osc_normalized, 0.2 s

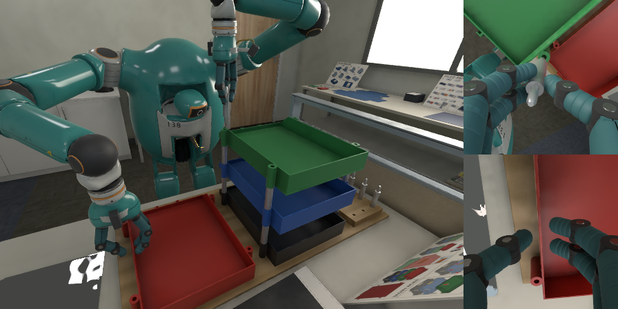R 545 -207 99, -1 6 -100, -13 99 7, 16, tips 0 -17 145, 12 16 147, -12 16 146. L 370 74 372, -4 4 -100, 79 -61 -6, 5, tips 0 10 145, 12 -12 146, -12 -12 146. Base. Camera 947 -125 516, -83 32 -46, 35 94 2

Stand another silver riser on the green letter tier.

[0.000, 0.000, 0.000, 0.000, 0.000, 0.000, 0.75, 0.000, 0.000, 0.000, 0.000, 0.000, 0.000, 0.000, 0.000, 0.000, -0.002, -0.012, -0.001, 0.000, 0.000, 0.000, 1.00, 0.000, 0.000, 0.000, 0.000, 0.000, 0.000, 0.000, 0.000, 0.000, 0.000, 0.000, 0.000]
